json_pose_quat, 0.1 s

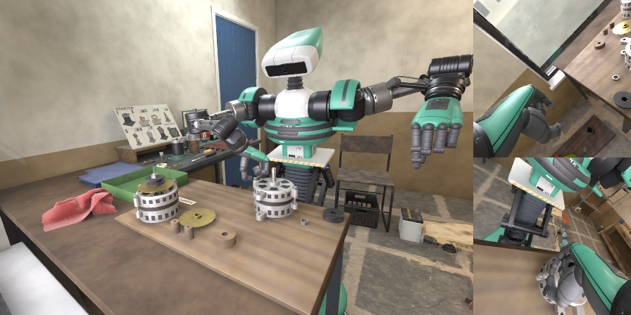R 397 -6 97, 0 0 -100, -87 49 0, 8, tips 18 31 106, 18 63 108, 6 43 74, -10 40 66, -21 39 60. L 400 416 221, 0 1 -100, -98 21 0, 19, tips 15 -23 124, 15 -71 125, 6 -44 74, -10 -40 66, -21 -39 60. Base. Camera 1018 361 371, -79 -56 -25, -57 82 -5
{"right": {"position": [0.397, -0.006, 0.097], "rotation": [0.001, -0.504, 0.864, 0.001], "gripper": 0.008, "thumb": [0.018, 0.031, 0.106], "index": [0.018, 0.063, 0.108], "middle": [0.006, 0.043, 0.074], "ring": [-0.010, 0.040, 0.066], "little": [-0.021, 0.039, 0.060]}, "left": {"position": [0.400, 0.416, 0.221], "rotation": [0.003, -0.630, 0.777, 0.003], "gripper": 0.019, "thumb": [0.015, -0.023, 0.124], "index": [0.015, -0.071, 0.125], "middle": [0.006, -0.044, 0.074], "ring": [-0.010, -0.040, 0.066], "little": [-0.021, -0.039, 0.060]}, "base": [0.000, 0.000, 0.000]}

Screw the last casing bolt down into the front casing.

{"right": {"position": [0.398, -0.004, 0.097], "rotation": [0.002, -0.503, 0.864, 0.000], "gripper": 0.000, "thumb": [0.018, 0.036, 0.106], "index": [0.019, 0.057, 0.108], "middle": [0.006, 0.044, 0.074], "little": [-0.021, 0.039, 0.059]}, "left": {"position": [0.399, 0.416, 0.221], "ring": [-0.010, -0.040, 0.065]}}
